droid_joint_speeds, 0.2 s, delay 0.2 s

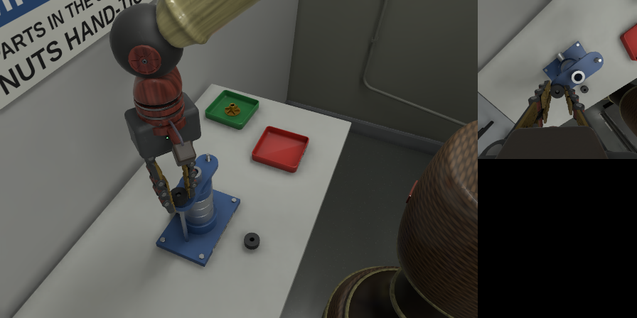R joints -40 26 25 74 0 56 65, 535 433 172, -1 0 -100, -42 -91 0, 30. Torso joints 261. Camera 229 692 670, 39 -56 -73, -82 -57 0

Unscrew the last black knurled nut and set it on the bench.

[0.00, -0.01, 0.01, 0.00, 0.04, -0.02, -2.27, 0.83, 0.000]
